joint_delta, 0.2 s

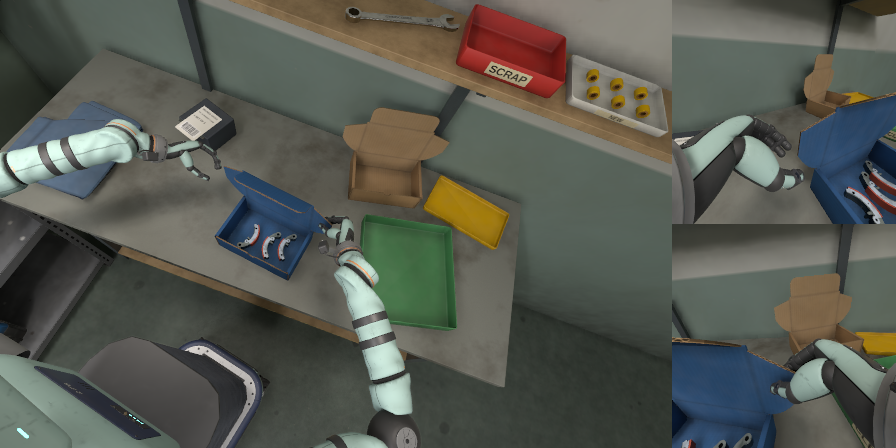R joints 63 58 -54 95 75 -38 88, 612 -115 1004, 8 76 -65, 99 -11 0, 0, tips 12 34 104, 18 44 105, 3 44 105. L joints 52 68 -41 97 103 -44 56, 578 200 1006, -1 -73 -69, -100 2 0, 29, tips 13 -19 104, 17 -60 105, 4 -60 105. Torso joints 249. Base. Camera 277 -215 1757, 42 9 -90, 49 -86 15

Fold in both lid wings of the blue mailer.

R500500500501500499501500t504525487i498482491m501491495 L504493496492455532559500t500500500i500500500m500501500
